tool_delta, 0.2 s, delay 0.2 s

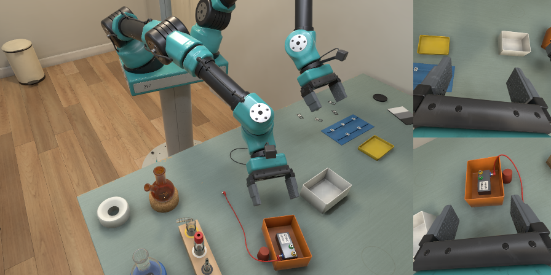R 168 588 437, 19 48 -85, -98 0 -21, 88. L 356 483 705, 39 60 -70, -87 0 -49, 93. Camera 659, 0 66 75, 100 1 0

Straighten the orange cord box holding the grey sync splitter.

R486501545500502500506 L500500500
